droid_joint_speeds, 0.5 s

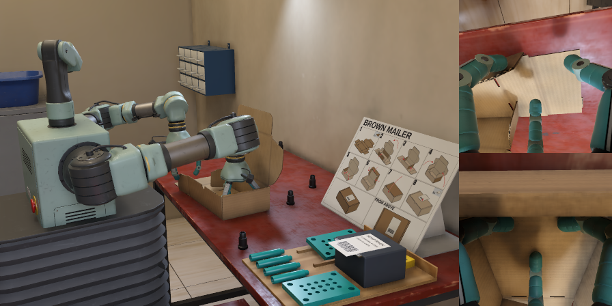R joints 98 2 -106 74 -106 92 74, 528 51 7, 1 0 -100, -86 51 -1, 56, tips 0 -36 136, 32 18 136, -31 18 136. L joints 83 61 -75 106 -123 116 111, 459 320 54, 0 -14 -99, -25 96 -13, 76, tips 0 46 146, 40 -23 146, -40 -23 146. Torso joints 182. Base. Camera -209 -1326 604, 44 86 -26, 88 -47 -3

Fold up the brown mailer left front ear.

[0.00, 0.00, 0.00, -0.01, 0.00, 0.00, -0.01, 0.60, 0.000, -0.003, 0.003, 0.000, 0.000, 0.000, 0.001, -0.002, 0.001, 0.11, -0.28, -0.12, -0.43, -0.10, 0.07, -0.13, 0.34, 0.000, 0.014, -0.001, 0.017, -0.011, 0.000, -0.014, -0.007, 0.000, -0.001, 0.000, 0.000, 0.000]
